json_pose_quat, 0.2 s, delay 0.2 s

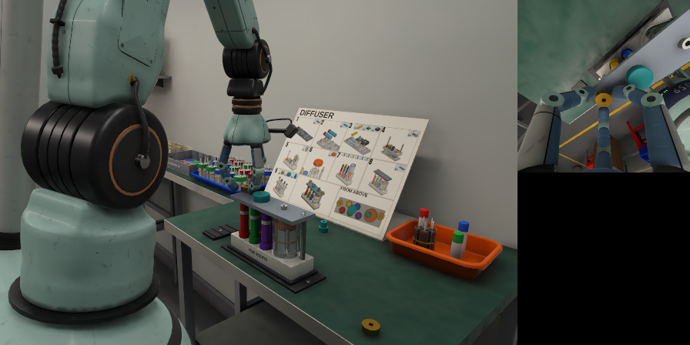R 295 136 141, 0 1 -100, -96 -28 0, 32, tips 0 -24 146, 21 12 146, -21 12 147. Base. Camera -169 -441 360, 63 73 -25, 76 -65 0
{"arm": {"position": [0.295, 0.136, 0.141], "rotation": [0.004, -0.801, 0.599, 0.002], "gripper": 0.032, "thumb": [0.000, -0.024, 0.146], "index": [0.021, 0.012, 0.146], "middle": [-0.021, 0.012, 0.147]}, "base": [0.000, 0.000, 0.000]}

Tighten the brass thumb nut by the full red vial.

{"arm": {"position": [0.295, 0.135, 0.142], "rotation": [0.004, -0.604, 0.797, 0.001], "gripper": 0.018, "thumb": [0.000, -0.020, 0.146], "index": [0.014, 0.008, 0.146], "middle": [-0.014, 0.008, 0.147]}}
